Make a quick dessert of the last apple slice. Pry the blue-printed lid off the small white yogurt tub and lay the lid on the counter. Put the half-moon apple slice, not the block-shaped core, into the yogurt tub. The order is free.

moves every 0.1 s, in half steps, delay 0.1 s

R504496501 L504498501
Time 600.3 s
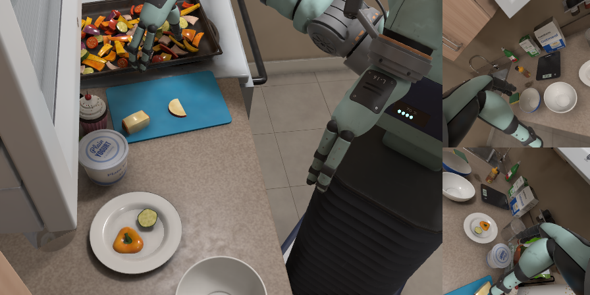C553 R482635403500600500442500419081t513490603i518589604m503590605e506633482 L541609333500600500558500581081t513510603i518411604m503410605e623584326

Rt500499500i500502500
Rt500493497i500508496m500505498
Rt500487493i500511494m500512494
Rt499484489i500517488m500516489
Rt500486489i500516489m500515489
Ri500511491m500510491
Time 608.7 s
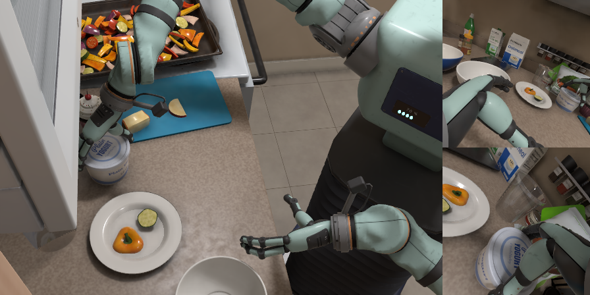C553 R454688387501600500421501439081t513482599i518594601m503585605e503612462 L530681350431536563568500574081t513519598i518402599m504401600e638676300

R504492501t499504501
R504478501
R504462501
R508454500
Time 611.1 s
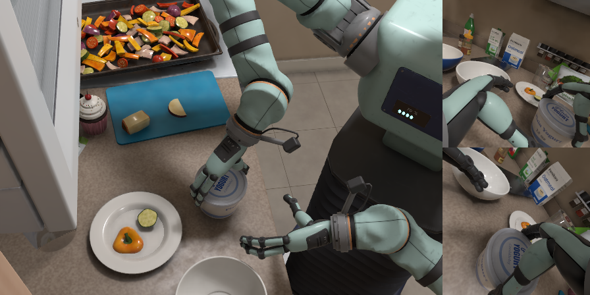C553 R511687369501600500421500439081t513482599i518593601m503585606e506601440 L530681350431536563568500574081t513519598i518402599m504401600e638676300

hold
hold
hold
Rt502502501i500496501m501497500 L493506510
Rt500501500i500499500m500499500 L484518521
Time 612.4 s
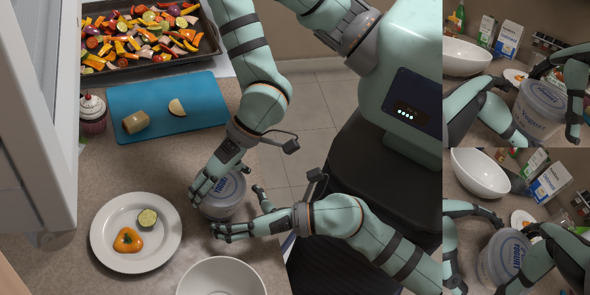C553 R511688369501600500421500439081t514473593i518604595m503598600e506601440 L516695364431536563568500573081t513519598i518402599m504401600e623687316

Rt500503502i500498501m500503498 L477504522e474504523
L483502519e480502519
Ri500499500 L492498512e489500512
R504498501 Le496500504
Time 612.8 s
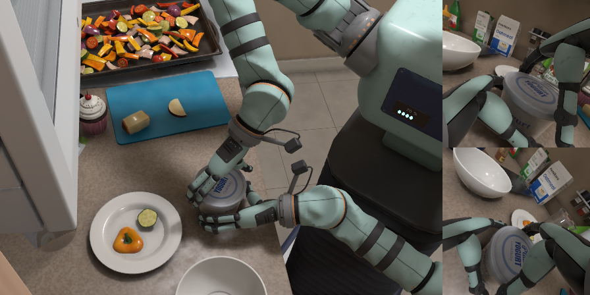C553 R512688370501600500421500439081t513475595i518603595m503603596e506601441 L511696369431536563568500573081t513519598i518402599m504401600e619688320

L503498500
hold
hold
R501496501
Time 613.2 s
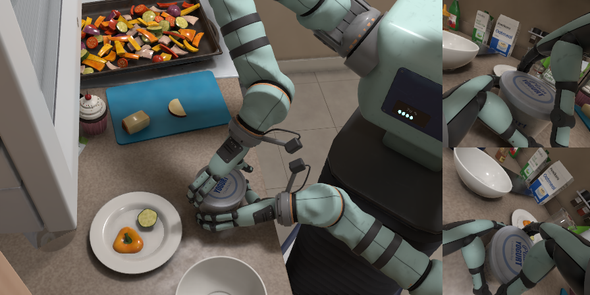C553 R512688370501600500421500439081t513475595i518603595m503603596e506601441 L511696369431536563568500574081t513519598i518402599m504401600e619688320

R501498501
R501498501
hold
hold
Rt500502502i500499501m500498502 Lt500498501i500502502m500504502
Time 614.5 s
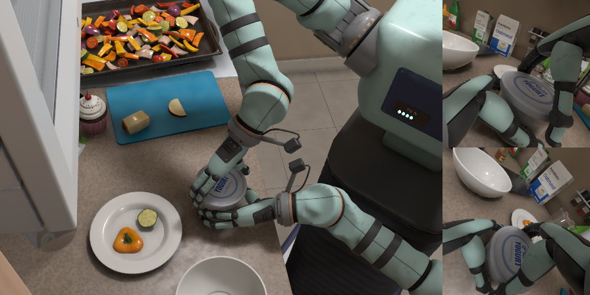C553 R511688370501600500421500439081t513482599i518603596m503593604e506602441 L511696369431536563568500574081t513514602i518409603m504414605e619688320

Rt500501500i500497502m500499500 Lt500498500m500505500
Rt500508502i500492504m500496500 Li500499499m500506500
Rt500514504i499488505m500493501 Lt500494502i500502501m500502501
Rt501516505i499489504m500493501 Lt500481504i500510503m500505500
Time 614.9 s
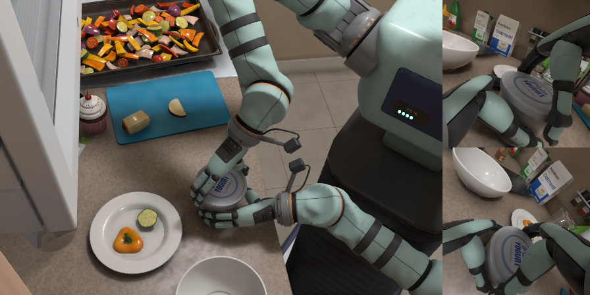C553 R511688370501600500421500439081t513486600i518597599m503591604e506602441 L511696369431536563568500574081t513512602i518409603m504418605e619688320

Rt500515504i499491504m500492502 Lt501470504i500517504m500509500
Lt501469503i500517503m500512500
Rm501491502 Lm500513499
Ri500490504
Lt502472502
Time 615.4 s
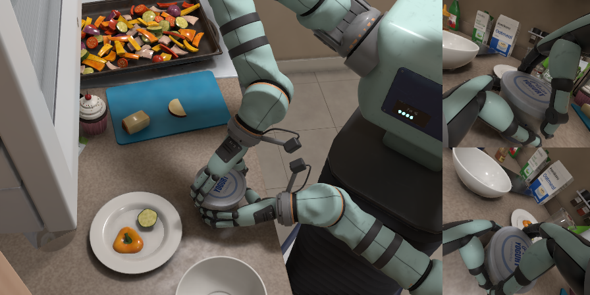C553 R511688370501600500421500439081t512489602i518597599m503591604e506602441 L511696369431536563568500574079t512507604i518414604m504417605e619688320

Lm500513500
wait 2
R504496501497500506500
R504494501493500510500
R504492501492500512500
R504492501491500513500
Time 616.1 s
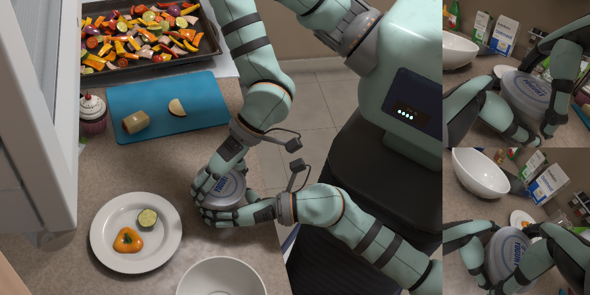C553 R511687370497600497421495439081t513488602i518597599m503592604e506601441 L511696369431536563568501574078t512507604i519414604m504417605e619688320

R504490501491500513500
R506490500491500513500e489516501 Lt505473502i498515502m499514499
R508492497489498512500e471548514
R503490500489500512500e463572526
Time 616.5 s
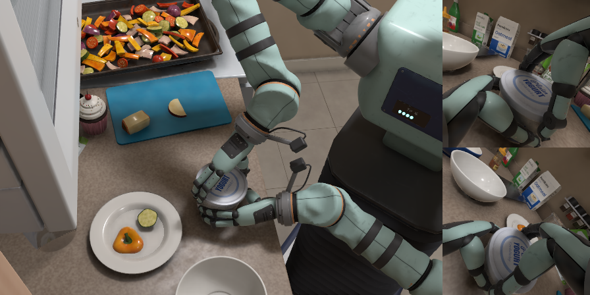C553 R512687369489599491421486440081t514488602i518596600m503592605e503606442 L511696369431536563568502574078t510506604i520415604m505416605e619688320

R496490504493502510500t498512503m502490501e478548518 Lt507473502i497514502
R497492503496500507500i498493502m502489501e493514507 Lt507474502
R503492500 Lm497516500
hold
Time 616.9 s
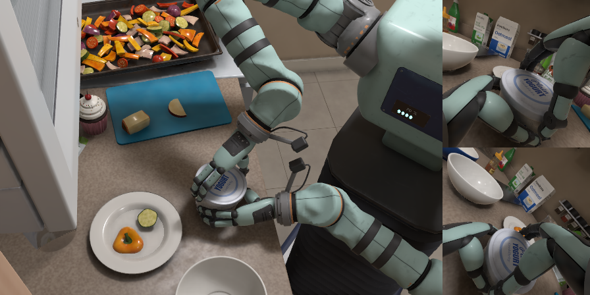C553 R511686370486598489422482441081t513487601i518595600m503592605e500612444 L510696369431536563568502574078t512506604i519415604m505416605e619688320

R504492501t498511502i498496501m502492500
R501484501500500500500t498508501i498499500m502493500
R500476500505500494500t497504501i499500500m502494501 Lt507474502
R501470501511500488500t498500500e511478515
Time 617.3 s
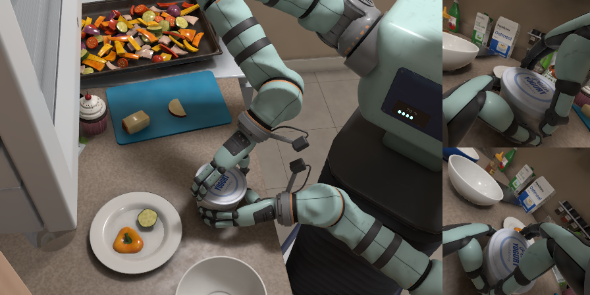C553 R511684370487599490421484440081t513489602i518597599m503595604e500612446 L511696369431536563568501574078t516506604i517415604m502417605e619688320

R503466500512500484500t498499499i499499500m501493501e514474515 Lt500474502m501513500
R503470497511500485500t499500499i499500500e510480509
R503478500508500488500t499500500i499501500m500495501e509486505 Lt497474502
R503486500505500494500m500495501e503494503
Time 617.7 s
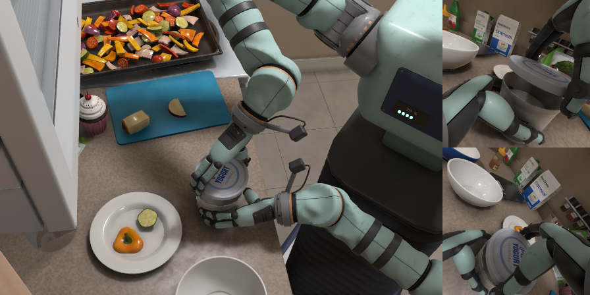C553 R511679370498600498420498439081t512486600i517597599m504593604e503607449 L511696369431536563568500574077t517506604i516415604m502417606e619688320

Rt500499500i501499500
Rt500502501i501497502m500494502
R504496501500500500500 Lt499474502
Rt500503501i500498501
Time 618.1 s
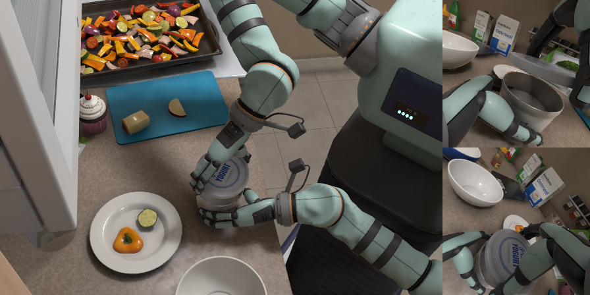C553 R511678370500600500420500439081t512484600i518596600m504592605e503607449 L511696369431536563568500574078t514506604i516415604m502417606e619688320

Ri500499500m500495501 Lt499481502i501511502m501511500
Rt501503501 Lt500494501i500504501m500504500
Lt501500500i500499500m500499500
Lt501501500
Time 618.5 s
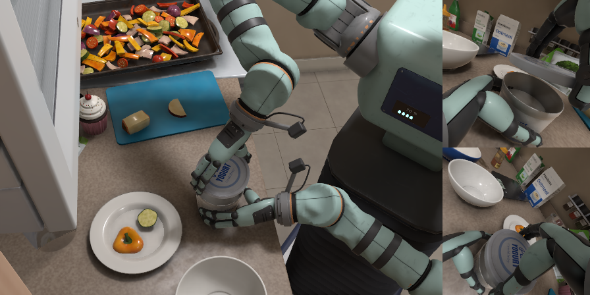C553 R511678370500600500420500439081t513485600i518596600m504592605e503607449 L511696369431536563568500574079t513508604i517414604m502417606e619688320

Lt501501500i500498500m500498500
Lt501501500i500498500m500498500
Lt501504499i500495498m500494499
Lt500510495i501490495m501489496
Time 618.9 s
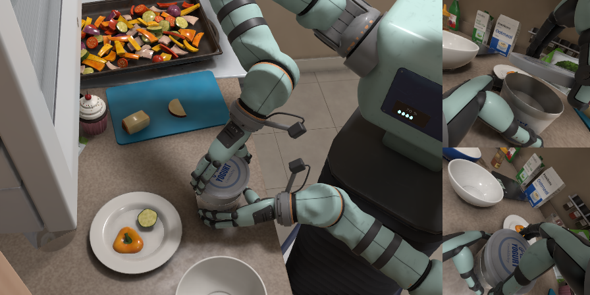C553 R511678370500600500420500439081t514485600i518596600m504592605e503607449 L511696369431536563568500574081t514510603i516411604m502414606e619688320

Lt500514492i501488493m501487494
Lt499508495i501493496m501491495
Lt499503498
Rt498502501i500498501 Li501501500
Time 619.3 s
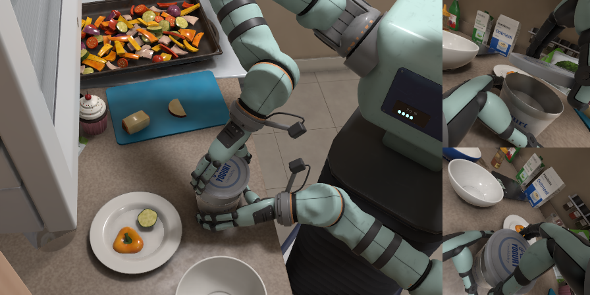C553 R511678370500600500420500439081t514485600i518596600m504592605e503607449 L511696369431536563568500574081t513522597i517400598m503401600e619688320

hold
Lt500499500
hold
hold
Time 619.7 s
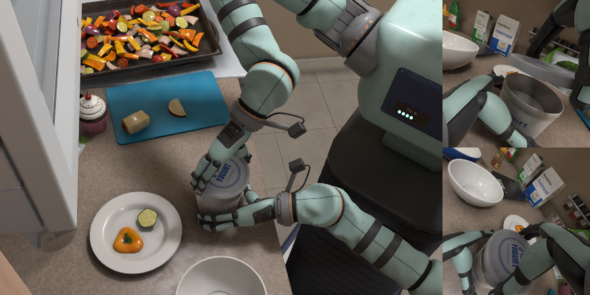C553 R511678370500600500420500439081t512483600i518595600m504592605e503607449 L511696369431536563568500574081t513521598i518401598m503400599e619688320

R500498503
R484498512
R466498523
R445498537
R430498548t500503501m500496501 L506496500
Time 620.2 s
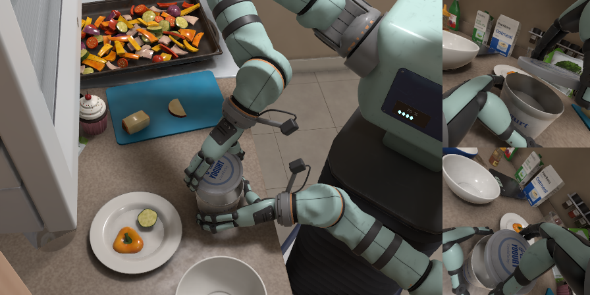C553 R505678373500600500421500439081t512483600i518595600m504592605e503611458 L511696369431536563568500574081t513521598i518401598m503400599e619688320

R424500552 L516492488
R425504551501502501500 L530488476
R434522543507504507500 L545484462e539490460
R448544534515508511500 L555476450e548482449
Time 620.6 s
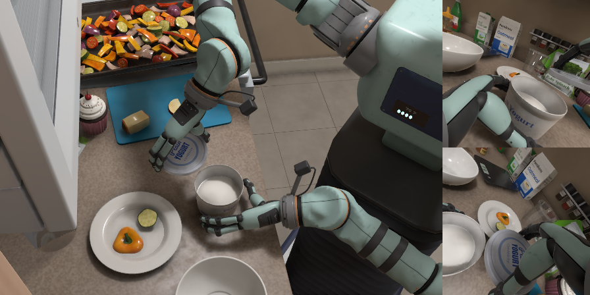C553 R488680385500600501420501440081t513484600i518595600m504592605e504620472 L515695365431536563568500574081t513521598i518401598m503400599e625687314

R470562519519510515500 L561462444e554472446
R486570506521510516500e483464426 L559448446e552460445
R495558503516508512500e487466424 L557438449e549450445
R500542503507506507500e493476442 L557434452e550444448
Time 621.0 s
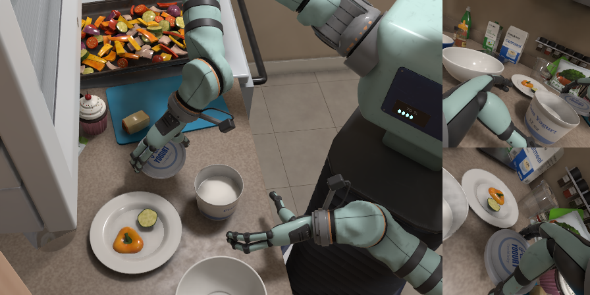C553 R481694389491598515416501446081t513484601i518595600m504592605e502614460 L528686353431536563567500574081t513521597i518401598m503400599e637679302

R503532503503504503500e496484456 L554432455e551440452
R502522504e497490468 L550436459e549440461
R503512503 L539450468e541450472
L527466479e529466483
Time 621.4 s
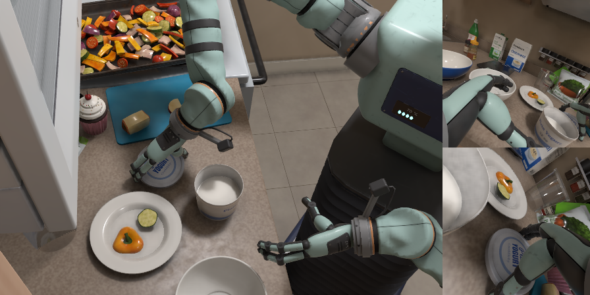C553 R481701389489598518415500448081t513484601i518595600m504592605e501612453 L539673343431536563567500574081t513521597i518401598m503400599e647667294

L514482488e514482491
Le504494496
hold
hold
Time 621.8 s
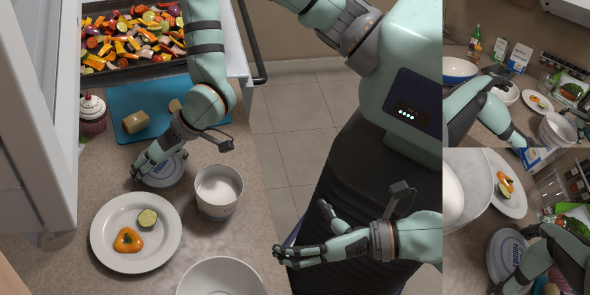C553 R481701389489598517415499448081t513484601i518596600m503593605e501612453 L541670341431536563568500574081t513521597i518401598m503400599e649665293

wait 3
Rt501502501m500496501 L500498503
hold
hold
R501500501
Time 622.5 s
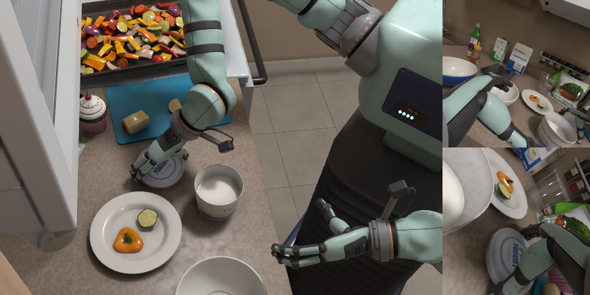C553 R481701389489598517415499448081t514483600i518595600m503592605e501612453 L541670341431536563568500574081t513521597i518401598m503400599e649665293

hold
Rt499502500i500499500m500498500
Rt499500500i500501500m500501500
Rt500499499i500501499
Rt500498499i500502499m500502499
Rt500497498i500502498m500503498
Rt499497498i500503498m500504498
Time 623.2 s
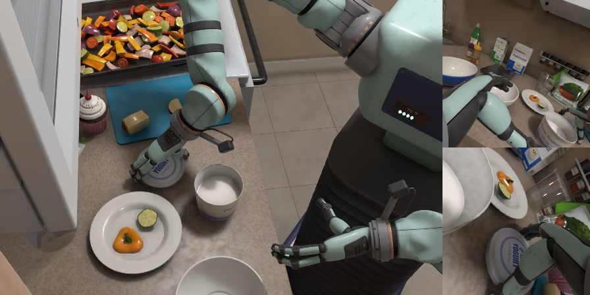C553 R481701389489598517415500448081t513482599i518597599m503594604e501612453 L541670341431536563568500574081t513521597i518401598m503400599e649665293

Rt501494497i500506496m500511493
Rt499496497i500505497m501510493
Ri500502499m501506495
Rt499500499i500499501m500500499
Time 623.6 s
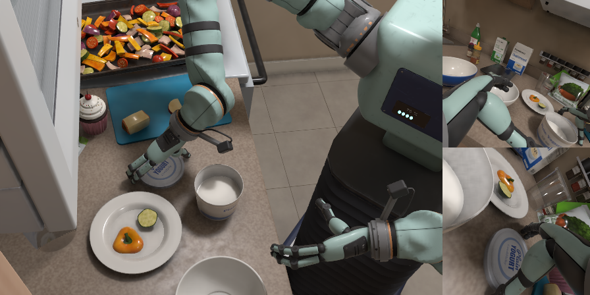C553 R480702389490598518415501448081t513477596i518603595m503604597e501612453 L541670341431536563568500574081t513521597i518401598m503400599e649665293

Rm500498501
hold
hold
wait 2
R503492500e502488491 L504492501e502510507
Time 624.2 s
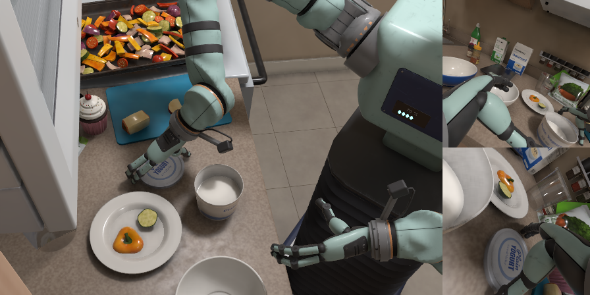C553 R481701389490598518415501448081t512477596i518601597m503602598e501612453 L541670341431536563568500574081t513521597i518401598m503400599e649665293

R503478500e508464483 L504480501e505524518
R504462501499500501500e514440475 L504464501e506522529
R506450503e517428475 L504452504e505512534
R503442503e520426478 L504444504e502500534
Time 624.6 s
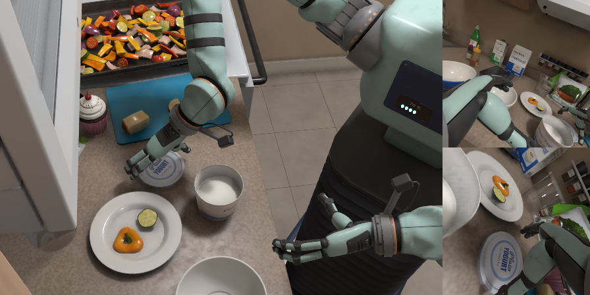C553 R481694389489598517415500448081t512477596i518601597m503602598e504601450 L541663342431536563568500573081t513521597i518401598m503400599e650669298

R501448501e517434478 L504450501e503490530
R501458501e513442477 L501460499e504484525
R503460500e512448478 L501462499e503482524
R503458500e512448481 L501458499e503482524
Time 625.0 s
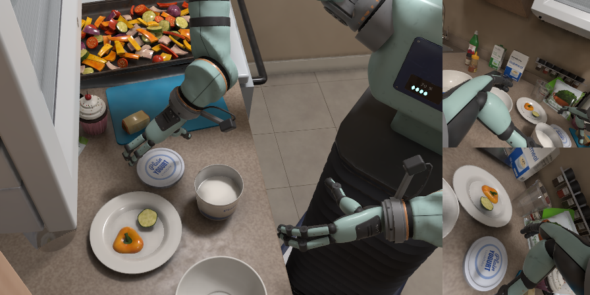C553 R481684389489598517415500448081t512477596i518601597m503602598e507588447 L541653342431536563568500573081t513521597i518401598m503400599e650665304

R503458500e510450482 L503460500e501482525
R503462500e507454480 L503464503e503486527
R503474500e504462474 L501474501e503492530
Re502480480 L501490499e503506524
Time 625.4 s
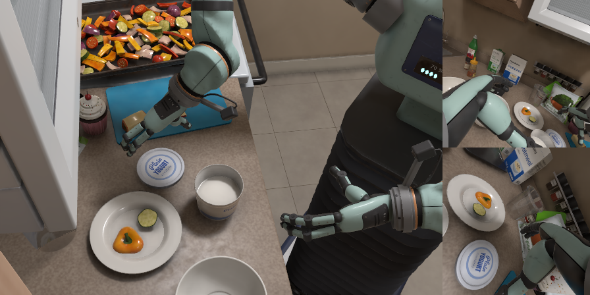C553 R481677389489598517415500448081t512477596i518601597m503602598e509577443 L541645342431536563568500574081t513521597i518401598m503400599e651662310

R501498501501500499500
hold
hold
hold
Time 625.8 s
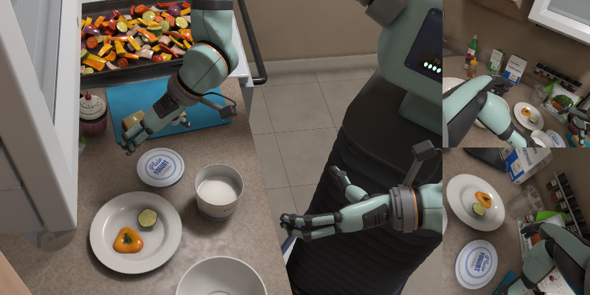C553 R480677389490598518415501448081t512477596i518601597m503602598e509577442 L541646341431536563568500574081t513521597i518401598m503400599e651663311

R521494492497498500500t500501501e496506504
R537494480494496497500e492514509
R551492470491494495500e490520505
R562492461490494493500e493512496
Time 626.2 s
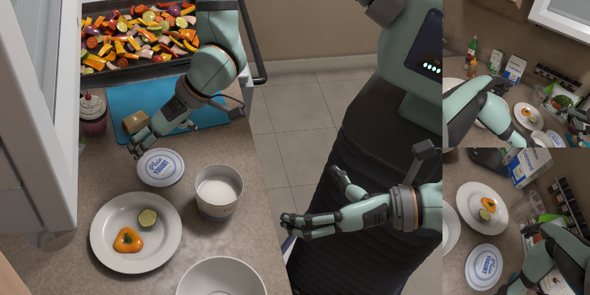C553 R487677385492599514416501445081t512478596i518601597m503602598e508579443 L541646341431536563568500574081t513521597i518401598m503400599e651663311

R567492458490494493500
R568492457488494492500
R567492458488494492500
R564494461488494492500
